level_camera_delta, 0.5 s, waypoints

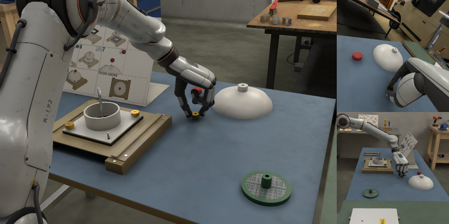R 65 503 941, 0 100 0, 100 0 8, 7, tips 21 44 176, 23 84 178, 9 62 99, -14 57 88, -30 56 79. Base. Camera 526, -2 47 88, 100 4 0

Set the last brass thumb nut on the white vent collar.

R494479496501499500493t502512497i502489497m500500492r500501494l500502494 B500500500
